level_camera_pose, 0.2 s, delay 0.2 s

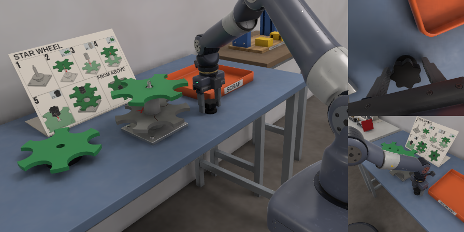R 86 498 1094, 0 100 0, 79 0 62, 65. Base. Camera 519, -4 43 90, 100 9 0
R521625523500600500579500562065 B500500500

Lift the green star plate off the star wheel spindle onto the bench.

R521622523500600500579500562072
